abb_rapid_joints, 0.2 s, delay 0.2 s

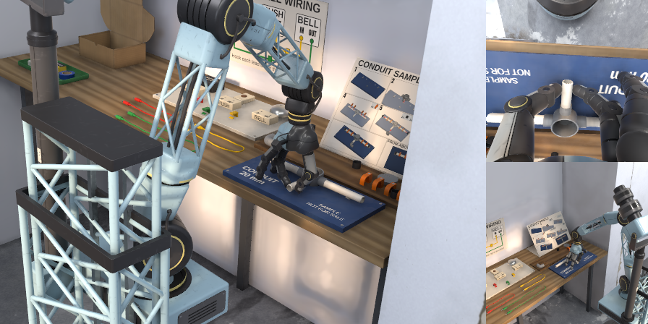R joints 24 10 31 120 -7 51 -80, 565 42 40, 0 0 -100, -2 100 0, 17, tips 0 -21 176, 30 95 176, 0 20 178, -30 95 176. Torso joints 296. Base. Camera -760 -1022 896, 66 62 -43, 71 -71 5
MoveAbsJ [23.6,10.3,31.2,120.0,-7.0,51.3,-79.6], vmax, fine, tool0;
g_MoveTo 17.3;
Set_thumb [0.0,-20.9,175.7];
Set_index [30.3,95.3,175.8];
Set_middle [0.0,19.7,177.9];
Set_ring [-30.3,95.4,175.9];
Set_torso [296.1];
Set_base [0.0,0.0,0.0];

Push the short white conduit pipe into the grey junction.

MoveAbsJ [24.0,8.5,31.4,118.5,-5.6,54.2,-80.8], vmax, fine, tool0;
g_MoveTo 31.8;
Set_thumb [0.0,-29.3,175.7];
Set_index [30.3,111.3,166.8];
Set_middle [0.0,26.8,177.7];
Set_ring [-30.3,113.4,165.9];
